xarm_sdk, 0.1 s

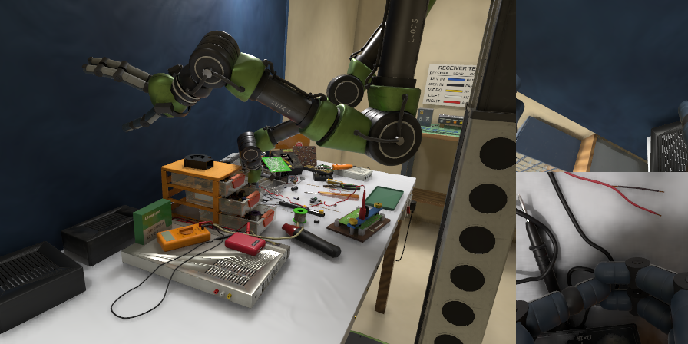R 540 -88 1, -2 7 -100, -23 97 7, 0, tips 0 -2 128, 12 3 130, -12 4 129. L 561 444 408, 93 35 -9, 12 -54 -83, 126, tips 0 75 145, 12 -74 147, -12 -74 147. Base. Camera -6 884 475, 45 -84 -30, -87 -48 3
right.set_servo_cartesian([539.8, -88.5, 0.5, 176.0, 0.0, -166.7])
right.set_gripper_position(0)
right.move_thumb(0.0, -2.4, 128.1)
right.move_index(11.5, 3.4, 130.1)
right.move_middle(-11.5, 3.9, 129.4)
left.set_servo_cartesian([560.9, 444.5, 408.2, -96.0, -33.0, -66.1])
left.set_gripper_position(850)
left.move_thumb(0.0, 75.2, 145.4)
left.move_index(11.5, -74.1, 146.5)
left.move_middle(-11.5, -74.1, 146.5)
base.move(0.0, 0.0, 0.0)

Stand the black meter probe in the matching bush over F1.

right.set_servo_cartesian([534.6, -90.9, 15.0, 176.0, -0.1, -167.0])
right.move_thumb(0.0, 8.0, 120.2)
right.move_index(11.5, -6.3, 124.3)
right.move_middle(-11.5, -4.2, 124.8)
left.set_servo_cartesian([561.1, 444.2, 408.2, -96.0, -33.0, -66.1])
base.move(-0.1, 0.0, 0.0)
